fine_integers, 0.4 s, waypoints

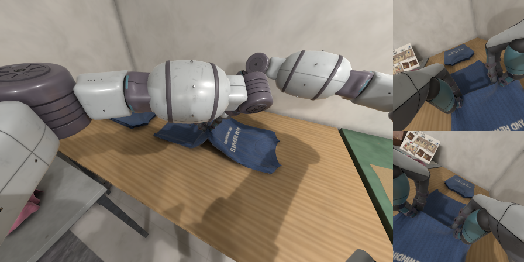R 712 -362 109, -3 15 -99, 75 66 8, 0, tips 21 46 153, 34 63 154, 5 67 154. L 618 -263 108, 19 -10 -98, -73 -68 -8, 1, tips 20 -47 153, 25 -68 155, 6 -69 153. Base. Head -25 42. Camera 250 -36 469, 67 -31 -67, -42 -91 0
71209,-36230,10870,-12424,-27816,-1900,0,2081,4572,15330,3381,6298,15443,533,6661,15389,61761,-26314,10792,28455,-12587,3395,61,2015,-4735,15252,2495,-6753,15479,619,-6919,15300,0,0,0,-4379,7333

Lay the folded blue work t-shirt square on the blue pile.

74099,-33765,13938,-12650,-27785,-2117,0,2488,7638,14065,2883,4574,14601,663,5826,15019,64629,-23728,13883,28569,-12684,3432,38,2506,-7468,14129,2867,-4670,14583,672,-6353,15058,-5,17,-2,-4352,7328
